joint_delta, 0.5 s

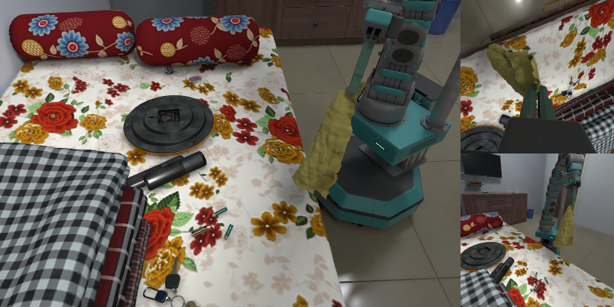R joints -36 7 4 8 -9 36 -99, 552 256 382, 30 16 -94, 75 57 34, 2. Torso joints 210. Camera 1035 641 771, -35 -62 -70, -87 49 -1

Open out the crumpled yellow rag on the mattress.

R486500497501504500311498
